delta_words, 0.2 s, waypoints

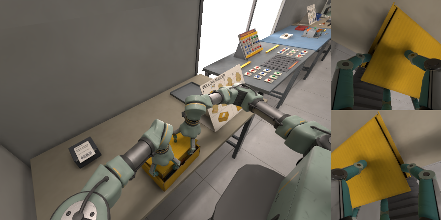R 68 595 456, -11 99 1, 95 11 -28, 83, tips 0 -56 146, 36 25 146, -45 20 147. L -47 594 343, -2 99 11, -27 -11 96, 82, tips 0 55 146, 36 -25 147, -43 -21 146. Base. Camera 703, -4 64 77, 100 6 0

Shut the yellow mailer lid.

R right 26 down 12 near 6 tipnear 3 ccw 6 tipright 11 close 7t500507501i497497500m502503500 L right 6 down 12 near 26 tipnear 11 cw 6 tipright 4 close 6t500495500i496501499m501497500 B500501499
